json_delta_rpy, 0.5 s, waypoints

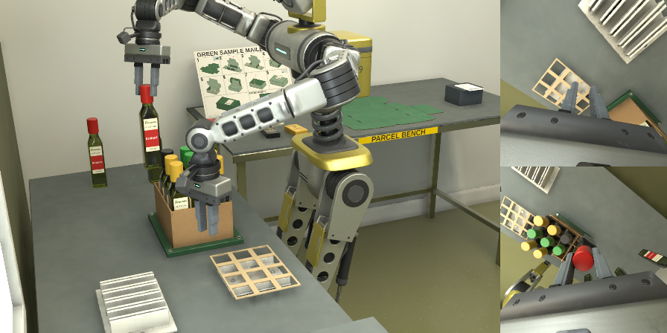R 486 -18 1139, 14 16 -98, 76 -65 0, 33. L 437 391 922, 0 0 -100, 52 -85 0, 22. Base. Camera 714 1587 1522, -28 -89 -35, -95 31 -3

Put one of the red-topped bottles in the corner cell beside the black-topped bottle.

{"right": {"position": {"x": -29.2, "y": 13.8, "z": 2.0}, "rotation": {"roll": -0.3, "pitch": 0.5, "yaw": -0.1}, "grip": 0.21}, "left": {"position": {"x": -0.2, "y": 0.6, "z": 0.3}}}
